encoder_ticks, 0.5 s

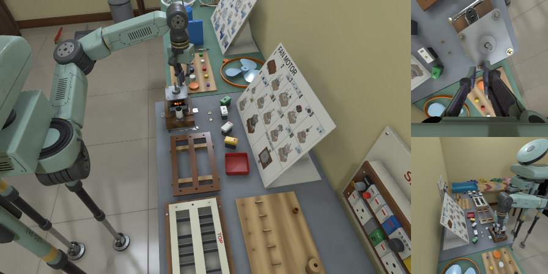R joints -95 105 77 91 74 102 119, 582 383 134, 0 0 -100, -88 48 0, 14. Torso joints 553. Base. Camera 571 -477 770, 6 66 -75, 99 -14 -4
972,3247,2926,3079,2889,3211,3402,14,553,0,0,2048

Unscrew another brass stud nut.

971,3242,2930,3084,2893,3207,3399,0,553,0,0,2048
